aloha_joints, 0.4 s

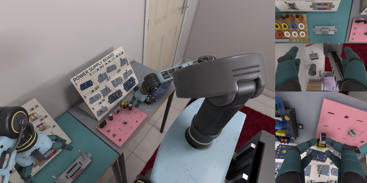R joints 61 72 -76 134 -125 69 140, 432 -215 94, 41 10 -91, -25 97 0, 20, tips 19 -18 131, 19 18 131, -19 18 131, -19 -18 131. L joints 126 69 -98 116 -67 107 -41, 384 281 319, 0 0 -100, 0 -100 0, 112, tips 19 66 131, 19 -66 131, -19 -66 131, -19 66 131. Torso joints 678. Base. Camera 70 247 814, 41 -55 -73, -79 -61 2
[2.199, 1.204, -1.719, 2.017, -1.171, 1.865, -0.713, 1.00, 0.019, 0.066, 0.131, 0.019, -0.066, 0.131, -0.019, -0.066, 0.131, -0.019, 0.066, 0.131, 1.061, 1.260, -1.324, 2.332, -2.179, 1.211, 2.448, 0.18, 0.019, -0.018, 0.131, 0.019, 0.018, 0.131, -0.019, 0.018, 0.131, -0.019, -0.018, 0.131, 0.678, 0.000, 0.000, 0.000]

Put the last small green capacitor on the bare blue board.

[2.199, 1.206, -1.719, 2.020, -1.170, 1.865, -0.713, 1.00, 0.019, 0.066, 0.131, 0.019, -0.066, 0.131, -0.019, -0.066, 0.131, -0.019, 0.066, 0.131, 1.065, 0.832, -1.366, 2.275, -2.368, 1.551, 2.904, 0.18, 0.019, -0.018, 0.131, 0.019, 0.018, 0.131, -0.019, 0.018, 0.131, -0.019, -0.018, 0.131, 0.678, 0.000, 0.000, 0.000]
